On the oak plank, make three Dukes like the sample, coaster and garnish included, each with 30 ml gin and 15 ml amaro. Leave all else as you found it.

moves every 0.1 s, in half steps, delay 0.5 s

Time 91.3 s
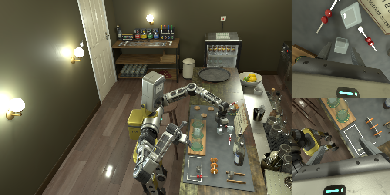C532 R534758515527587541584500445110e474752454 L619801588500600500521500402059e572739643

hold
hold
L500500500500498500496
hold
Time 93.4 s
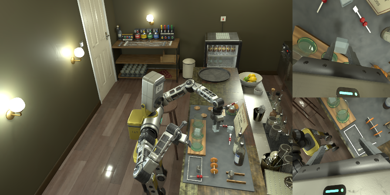C532 R534758515527587541584500445110e474752454 L604785578501600500521500402039e569730641

L418456444e469466454
L426474449e475476459
L440496459e484488468
L465512476
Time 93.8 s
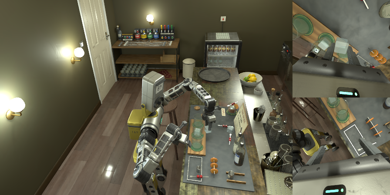C532 R534758515527587541584500445110e474752454 L586775565500600500521500402039e565722635

L487520492
L498516500
L502508500
hold
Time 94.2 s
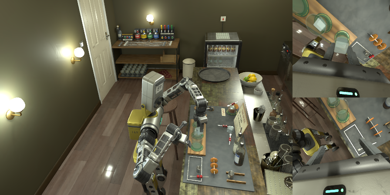C532 R534758515527587541584500445110e474752454 L570768554500600500521500402039e559716626

hold
hold
L500516500500502500500
L498532500
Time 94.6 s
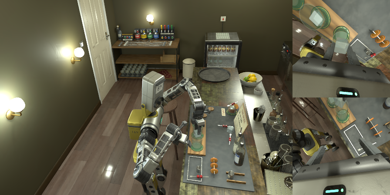C532 R534758515527587541584500445110e474752454 L567771552500600500521500402039e559716623

L500540500
L500538500
L500538500
L500538500
L500538500e506508497
